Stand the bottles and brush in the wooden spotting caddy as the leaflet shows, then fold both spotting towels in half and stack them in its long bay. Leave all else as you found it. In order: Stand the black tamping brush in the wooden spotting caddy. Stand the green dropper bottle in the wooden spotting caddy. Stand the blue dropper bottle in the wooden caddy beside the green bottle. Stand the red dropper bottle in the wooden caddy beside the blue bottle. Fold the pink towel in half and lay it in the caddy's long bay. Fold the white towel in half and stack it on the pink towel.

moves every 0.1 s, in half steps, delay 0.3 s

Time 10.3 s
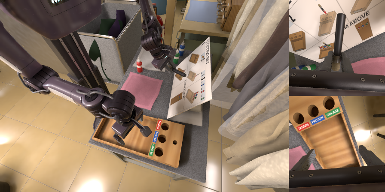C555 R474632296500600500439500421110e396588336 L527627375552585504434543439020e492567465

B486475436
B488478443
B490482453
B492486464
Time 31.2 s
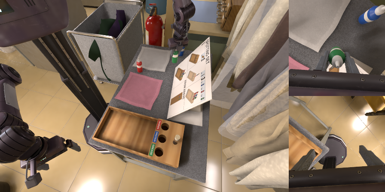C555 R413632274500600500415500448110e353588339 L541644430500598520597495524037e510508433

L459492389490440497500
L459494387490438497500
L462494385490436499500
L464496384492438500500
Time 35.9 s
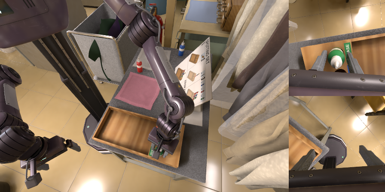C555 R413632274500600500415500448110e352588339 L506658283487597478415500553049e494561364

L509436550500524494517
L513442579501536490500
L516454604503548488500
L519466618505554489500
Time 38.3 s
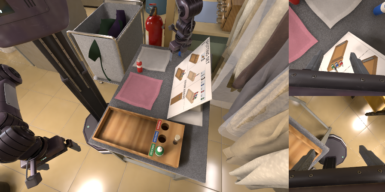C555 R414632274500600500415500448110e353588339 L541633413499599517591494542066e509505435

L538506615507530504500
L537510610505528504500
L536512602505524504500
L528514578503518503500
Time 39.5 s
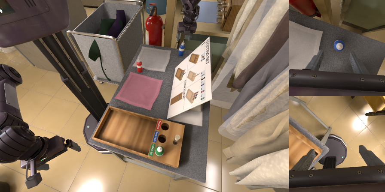C555 R414632274500600500415500448110e353588339 L559639464502597525600500493066e510512434

L505526505
L506544508
L505556512
L503558513
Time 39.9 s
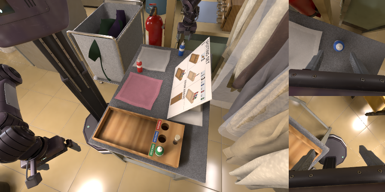C555 R414632274500600500415500448110e353588339 L560640464502597525600500493066e510513434

L500554515
L498546514502500499468
L497536510
L496522505
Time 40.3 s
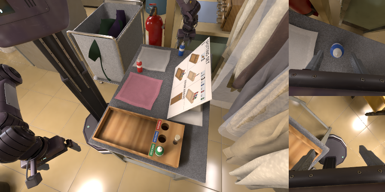C555 R414632274500600500415500448110e353588339 L561653467501597525600500493066e509528433

hold
L498498501
hold
hold
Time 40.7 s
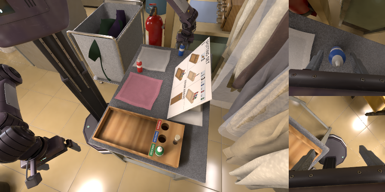C555 R414632274500600500415500448110e353588339 L561660469502596526600500493058e507540429

hold
L496498499500500500495
hold
hold
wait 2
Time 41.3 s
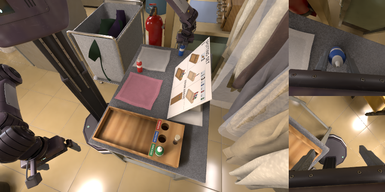C555 R414632274500600500415500448110e353588339 L562660469502596526600500493037e507541429

L494498498498500499500
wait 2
L494480500
L494464498
L490462493499494498500
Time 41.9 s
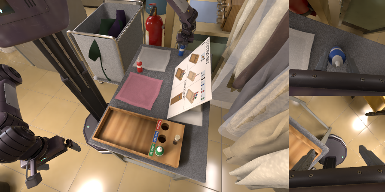C555 R414632274500600500415500448110e353588339 L562660468502597526600500493037e507540429

L475472476497488497500
L458476451495476495500
L442478425494466492500
L436480411492458492500
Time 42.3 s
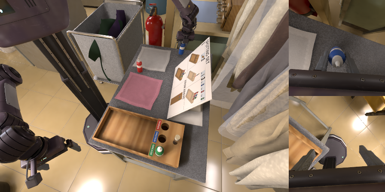C555 R414632274500600500415500448110e353588339 L561655467502597525600499495037e509532432

L434480402490452491500
L435482399490448491500
L439482398490444491500
L444484395490442491500
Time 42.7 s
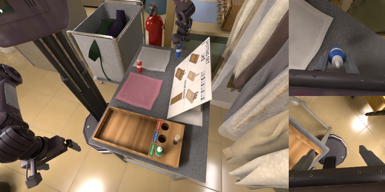C555 R414632274500600500415500448110e353588339 L550651453502598522598494519037e510516434

L446486396490440493500
L451486395488438492500
L455486396487438494500
L458486399488440497500
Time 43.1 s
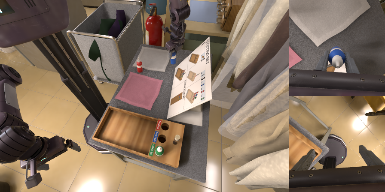C555 R414632274500600500415500448110e353588339 L537647430502599515581490558037e510508433

L460488397488438497500
L462490398490438497500
L466490399490438499500
L469490398489438501500
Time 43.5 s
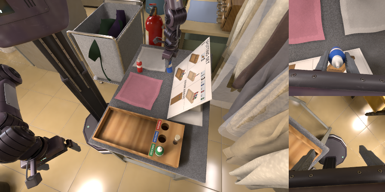C555 R414632274500600500415500448110e353588339 L527644407501600507546494589037e510508433

L471490396489438501500
L472490394489438501500
L475490395489438503500e506556473
L478492394488438505500e506558464
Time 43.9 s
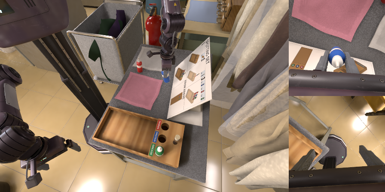C555 R414632274500600500415500448110e353588339 L520643384500600499500501600037e511515432

L479492390490438506500e506562458
L481494389490440507500e504564449
L484494385490440507500
L487496384489440509500
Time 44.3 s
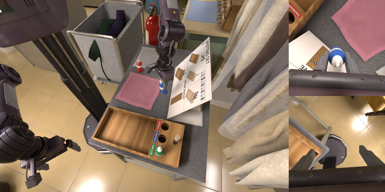C555 R414632274500600500415500448110e353588339 L515641360500600491454508588037e512527427

L489498383491442510500
L493502384491444510500
L497504385491448510500
L500508388491454510500
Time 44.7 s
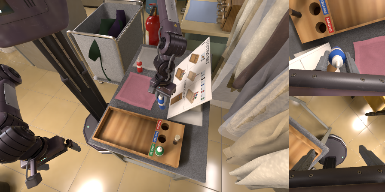C555 R414632274500600500415500448110e353588339 L512640335499599483419509558037e512542415

L502512399493460509500
L504518426494468507500
L502522457495478505500
L500514484
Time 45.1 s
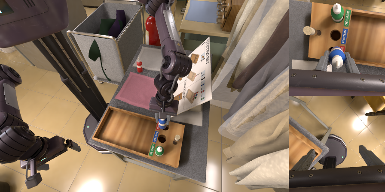C555 R414632274500600500415500448110e352588339 L511642309499597477402504521037e508554397

L499502498500498500500
hold
hold
hold
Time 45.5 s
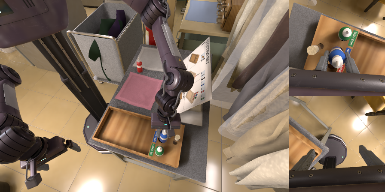C555 R414632274500600500415500448110e352588339 L512647297499597474400500504037e505559388

hold
L499496502
hold
hold
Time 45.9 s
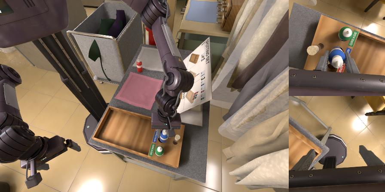C555 R414632274500600500415500448110e352588339 L512646297499597474400500504037e505559387

hold
L493506504
L488518505
L491528504
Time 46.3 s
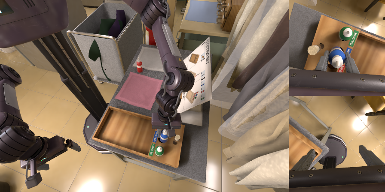C555 R414632274500600500415500448110e352588339 L513646297499597474400500504037e505558387

L495534503
L498538501
L498536501500500500512
L498522501
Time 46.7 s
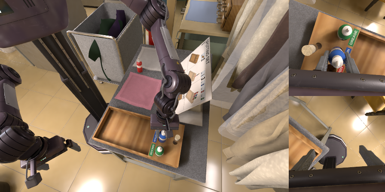C555 R413632274500600500415500448110e352588339 L511651298499597474400500504037e504560387

hold
L498498501498500499500
hold
hold
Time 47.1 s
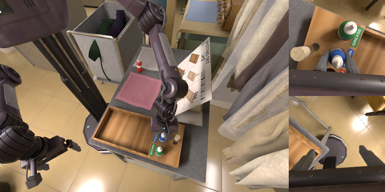C555 R414632274500600500415500448110e352588339 L511658298499597474400500504037e502562385

hold
hold
hold
L496472507
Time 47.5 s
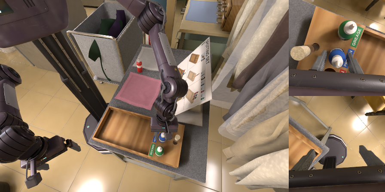C555 R414632274500600500415500448110e352588339 L512658298499596474400500504049e502562386

L497448518
L497438532502508499500
L493438548506520500517
L488446573508534500500
L484456600510544501500
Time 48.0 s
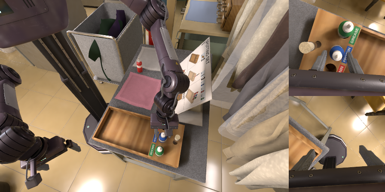C555 R414632274500600500415500448110e352588339 L511651301499597474400500505049e504560389

L483464614510552501500e527448568
L479472619510558501500e521444564
L479478619510560503500
L477482618509562507500
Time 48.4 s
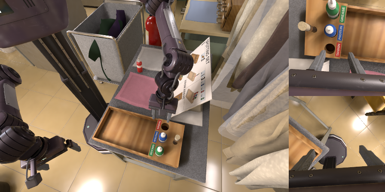C555 R414632274500600500415500448110e352588339 L509640318493598481405500532063e509553401

L478484614508562508500
L479486612506562510500
L479488612505562512500
L479490612503562513500
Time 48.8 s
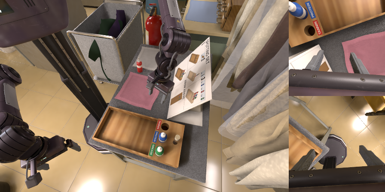C555 R414632274500600500415500448110e352588339 L505635344484599493430494571066e513540416

L479492612502562515500
L476492614500560516500
L476494616499558518500
L475496618496558520500
